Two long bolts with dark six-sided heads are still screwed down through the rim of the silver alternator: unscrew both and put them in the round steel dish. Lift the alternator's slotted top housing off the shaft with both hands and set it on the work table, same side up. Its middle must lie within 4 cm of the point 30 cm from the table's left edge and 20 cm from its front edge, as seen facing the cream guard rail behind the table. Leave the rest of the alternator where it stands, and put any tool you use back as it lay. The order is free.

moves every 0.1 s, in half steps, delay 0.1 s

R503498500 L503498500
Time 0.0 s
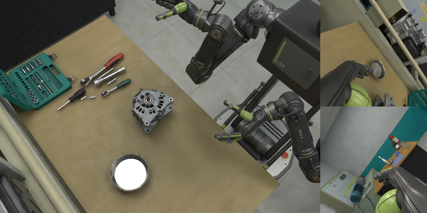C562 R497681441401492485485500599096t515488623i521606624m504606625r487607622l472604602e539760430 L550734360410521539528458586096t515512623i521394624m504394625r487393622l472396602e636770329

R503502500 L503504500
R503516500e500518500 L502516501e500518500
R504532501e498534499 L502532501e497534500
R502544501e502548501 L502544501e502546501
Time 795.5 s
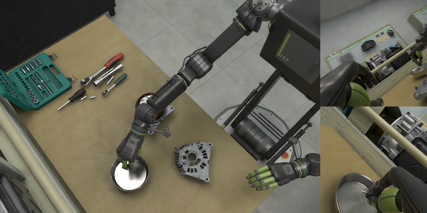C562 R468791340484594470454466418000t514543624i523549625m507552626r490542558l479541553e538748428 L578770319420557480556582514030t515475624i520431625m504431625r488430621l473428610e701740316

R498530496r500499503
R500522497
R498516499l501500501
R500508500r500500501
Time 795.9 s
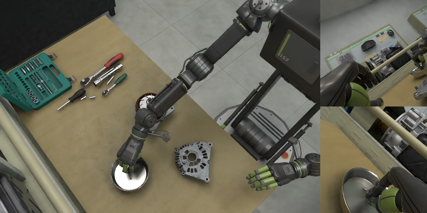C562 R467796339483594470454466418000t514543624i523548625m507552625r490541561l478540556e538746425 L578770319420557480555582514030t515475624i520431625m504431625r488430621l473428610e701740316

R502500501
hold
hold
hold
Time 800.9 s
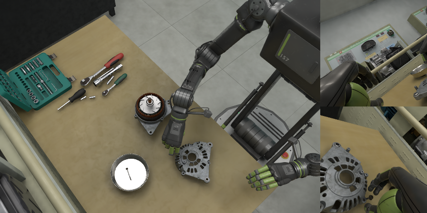C562 R514791359498600493469493405024t515528625i524567626m506566625r490540566l478539559e550764452 L578770319420557480556582514030t515475624i520431625m504431625r488430621l473428610e701740316

hold
hold
Rt500506500i500494500m500495500
hold
Rt500506500i500494500m500495500
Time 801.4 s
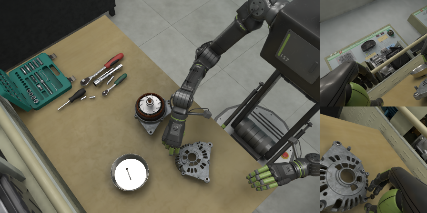C562 R514792360498600493469493405018t515530625i524564626m506564625r490540566l478539559e551764452 L578770319420557480556582514030t515475624i520431625m504431625r488430621l473428610e701740316

Rt500505500i500494500m500495500
Rt500505500i500494500m500495500
Rt500505500i500493500m500495500
Rt500505500i500493500m500494500
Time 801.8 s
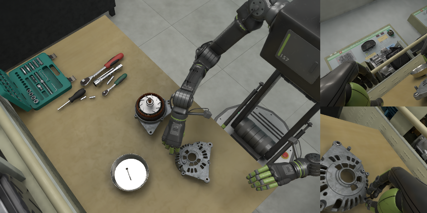C562 R514792360498600493469493405005t515537625i524556626m506558626r490540566l478539559e551764452 L578770319420557480556582514030t515475624i520431625m504431625r488430621l473428610e701740316

Rt500506499m500494499
Rt500504499m500498499
Rt500508497i498495498m500498498r500500499l501500499
Rt501511496i498494497m499496498r500500497l501500497
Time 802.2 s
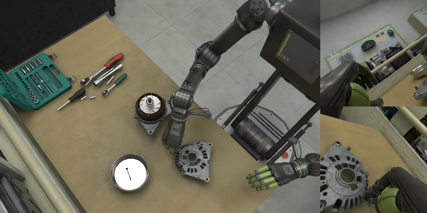C562 R514792360498600493469493405000t515541625i524551626m506553625r490540566l478539559e551764452 L578770319420557480556582514030t515475624i520431625m504431625r488430621l473428610e701740316

hold
Ri499497499m499495498r500500497l501500497
Rt501508497i499497499m500496498r500500497l501501497
hold
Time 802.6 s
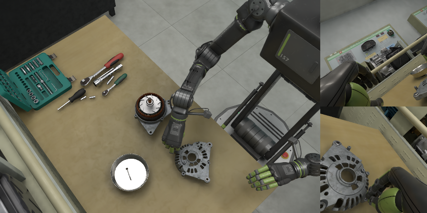C562 R514792360498600493469493405000t514545623i523549625m505552625r490540562l479539556e551764452 L578770319420557480556582514030t515475624i520431625m504431625r488430621l473428610e701740316

Rr500500497l500500498
Rt502505499i499497499m500498499r500501497l500500498
hold
R500492500r500501498l500501499
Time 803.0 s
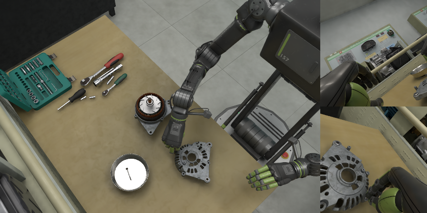C562 R514792360498600493469493405000t513545623i524550625m506552625r490540559l479540553e551764452 L578770319420557480556582514030t515475624i520431625m504431625r488430621l473428610e701740316

R500486500l500501499
R502482501r500501499
R500482503l500501499
R500480503r499501499
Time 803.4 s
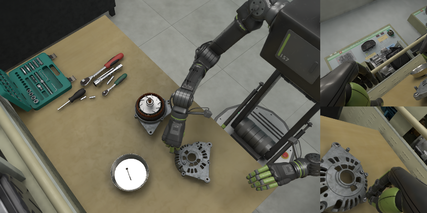C562 R514790359498600493469493405000t513545624i524550625m506552625r490541557l479541552e550764452 L578770319420557480556582514030t515475624i520431625m504431625r488430621l473428610e701740316

R500482503r499501499
hold
hold
Rr500501500
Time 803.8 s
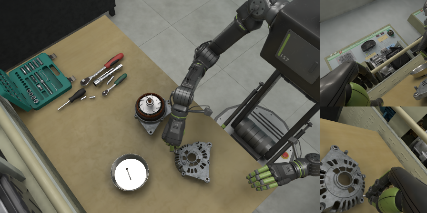C562 R514787360498600493469493405000t514545623i524550625m506552624r490542556l478541551e549763451 L578770319420557480556582514030t515475624i520431625m504431625r488430621l473428610e701740316

hold
R499490502
R496472502
R487460500
R478462495497502500500
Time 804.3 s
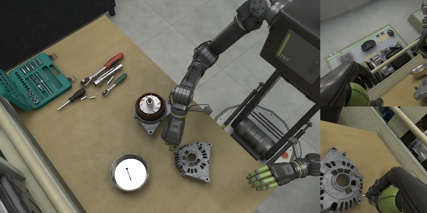C562 R512783359498600493469493405000t514545623i524550625m506552624r490543557l478541551e547762450 L578770319420557480555582514030t515475624i520431625m504431625r488430621l473428610e701740316

R458470481493508502500
R437484464488514506500
R421490454482516509500
R416494452481516510500t502506498i499496498
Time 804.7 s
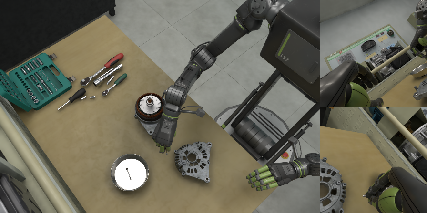C562 R500779352494599485461484409000t514545623i524550625m506552624r490543557l478541551e544759444 L578770319420557480556582514030t515475624i520431625m504431625r488430621l473428610e701740316

R416494452482518509500t502507497i499495498m500497498
R417496453482518509500t502508497r500500499
R427502456485516509500i498495498m500496498
R443516466489510507500e480470468
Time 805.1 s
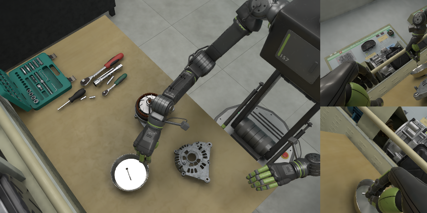C562 R482779341486596475452472417000t514546623i524550625m506552624r490543556l478541551e541754434 L578770319420557480556582514030t515475624i520431625m504431625r488430621l473428610e701740316

R456526475t502508497e479470475
R463532482
R476534485
R484532492
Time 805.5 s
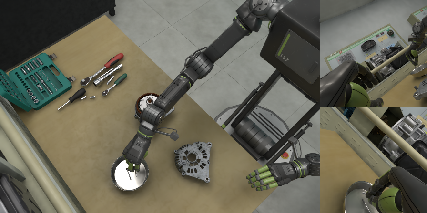C562 R474785336485595474451469419000t514546623i524550625m506552624r490543556l478541551e538748428 L578770319420557480556582514030t515475624i520431625m504431625r488430621l473428610e701740316

R493528496
R499526502t501504498i499496498m500498499
R501526506t501501500i499498499m500499500r500500501l500500501
R502526507r500500502
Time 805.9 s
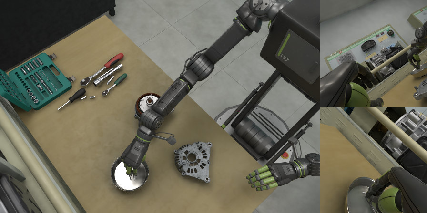C562 R473792335484595473451469419000t514545623i524550625m506552625r490543556l478541551e539748426 L578770319420557480555582514030t515475624i520431625m504431625r488430621l473428610e701740316

R501518506t501503499i499497499m500498499r500499502l501500502
R502508504t501505498i499496499r500500501l501500501
Rt501504499i499497499
Rt501502499m500499499
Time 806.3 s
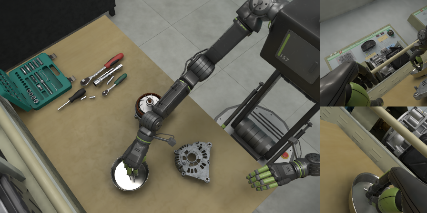C562 R473795336484595473451469419000t514545623i524550625m506552625r490542558l479541553e539748426 L578770319420557480556582514030t515475624i520431625m504431625r488430621l473428610e701740316

Rl500499501
Rt502498499m499503500r500499500
Rt502497500
Rt502496500
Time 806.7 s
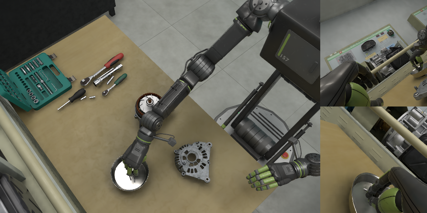C562 R473795336484595473451469419000t514543623i523550625m506554624r490542558l478540553e539748426 L578770319420557480556582514030t515475624i520431625m504431625r488430621l473428610e701740316

Rt501494501m499503500
Rt501493501
Rt501493501m499503500
Rt500493501m500503500
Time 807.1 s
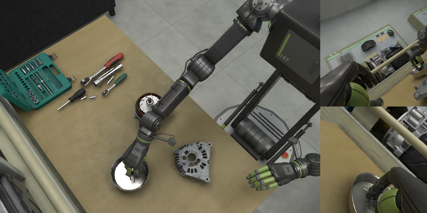C562 R473795336484595473451469419002t515535624i523548624m505558624r490542558l478540553e539748426 L578770319420557480555582514030t515475624i520431625m504431625r488430621l473428610e701740316

Rt499493501
Rt499493500m500503499
Rt499494500m500503500
Rm500503500
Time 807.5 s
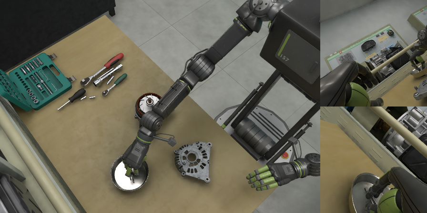C562 R473795336484595473451469419012t514527624i523548624m505561624r490542558l478540553e539748426 L578770319420557480555582514030t515475624i520431625m504431625r488430621l473428610e701740316

Rt500499500m500503500
Rm500503500
R500480503t502495500i501521501m502510501r500499505l500499504
R502448504t502491500i501526501m502513501
R505426507t501492500i501522501
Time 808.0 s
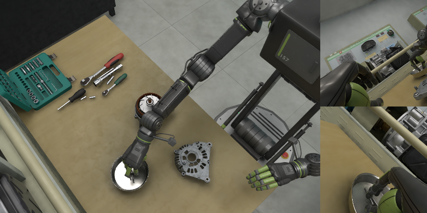C562 R473792336484595473451469419025t514523625i524558625m506569625r490541561l478540556e539748427 L578770319420557480556582514030t515475624i520431625m504431625r488430621l473428610e701740316

R508420509i500513500r500500502l501500502
R520426516496500502500t500498500r500500502
R534434531489502507500r500500502l501500502
R550442546484504510500r500500502
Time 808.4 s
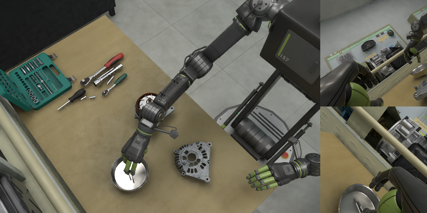C562 R476776338482594471451466420044t515517624i524576625m507577625r490541565l479539558e539752434 L578770319420557480555582514030t515475624i520431625m504431625r488430621l473428610e701740316

R563446556480504512500
R570448560479504514500
R570450560479504514500
R570454560479504514500
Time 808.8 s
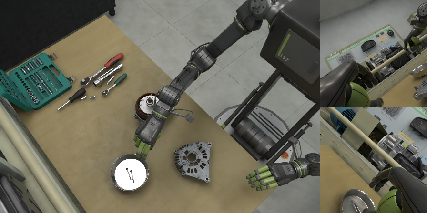C562 R489764349472587459452451427045t515517624i524577625m507577625r490541566l479539560e549763450 L578770319420557480555582514030t515475624i520431625m504431625r488430621l473428610e701740316

R572458561479504514500
R573466562479504514500
R576478565479504514500
R581486566479504514500
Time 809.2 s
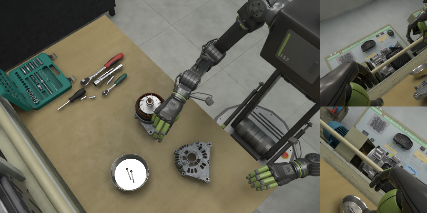C562 R504755362462576447456435438045t515517624i524577625m507577625r490541566l479539560e565771464 L578770319420557480555582514030t515475624i520431625m504431625r488430621l473428610e701740316

R581490566480502515500
R581494566480502515500
R581496566480502515500
R564496552484502513500
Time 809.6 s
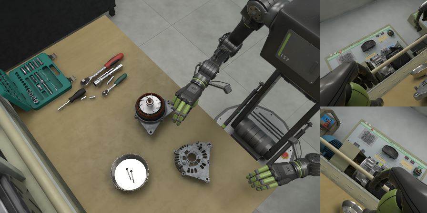C562 R521753375454563438462422450045t515517624i524577625m507577625r490541566l479539560e589772479 L578770319420557480555582514030t515475624i520431625m504431625r488430621l473428610e701740316

R530498527
R505500507
hold
hold
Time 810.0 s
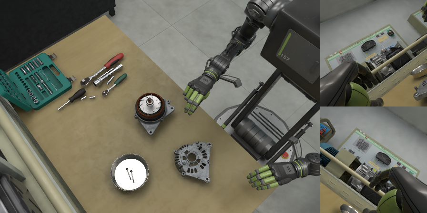C562 R527752380450557435465418454045t515517624i524577625m507577625r490541566l479539560e595771482 L578770319420557480555582514030t515475624i520431625m504431625r488430621l473428610e701740316

hold
hold
R498502499
R498504499
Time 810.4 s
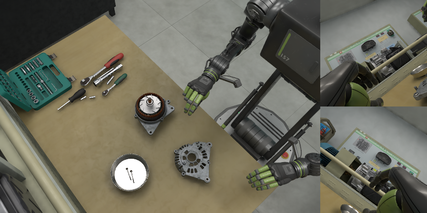C562 R527752380451558435465418454045t515517624i524577625m507577625r490541566l479539560e595771482 L578770319420557480555582514030t515475624i520431625m504431625r488430621l473428610e701740316

hold
R499500502
hold
hold
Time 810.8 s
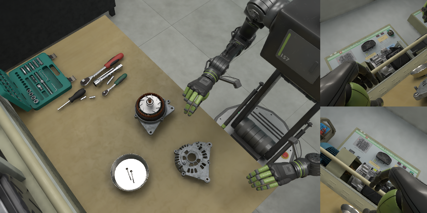C562 R527752380451558435465418454045t515517624i524577625m507577625r490541566l479539560e595771482 L578770319420557480555582514030t515475624i520431625m504431625r488430621l473428610e701740316

hold
hold
hold
hold
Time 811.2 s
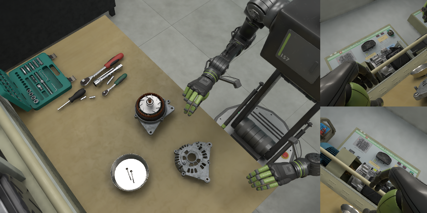C562 R527752380451558435465418454045t515517624i524577625m507577625r490541566l479539560e595771482 L578770319420557480555582514030t515475624i520431625m504431625r488430621l473428610e701740316

hold
hold
hold
hold
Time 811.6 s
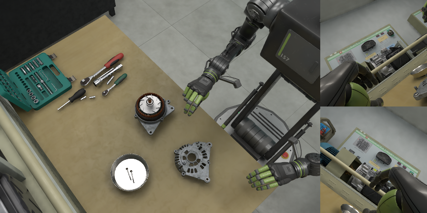C562 R527752380451558435465418454045t515517624i524577625m507577625r490541566l479539560e595771482 L578770319420557480555582514030t515475624i520431625m504431625r488430621l473428610e701740316

done
